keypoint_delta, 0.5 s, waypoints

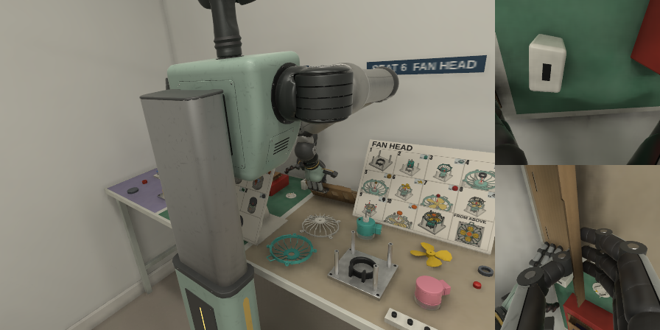R 243 565 1107, 34 84 41, -55 54 -64, 0, tips 0 -4 144, 23 10 146, 0 11 146, -23 11 146. L 201 639 1318, -13 99 11, -74 -17 65, 126, tips 0 102 125, 23 -102 129, 0 -103 128, -23 -102 129. Base. Camera 655, -4 37 93, 99 12 0

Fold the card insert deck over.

R500500500502497503497501498t500517490i500490495m500490495r500490495 L496475486500491516482506501t500501500i500499499m500498495r500499499 B500500500
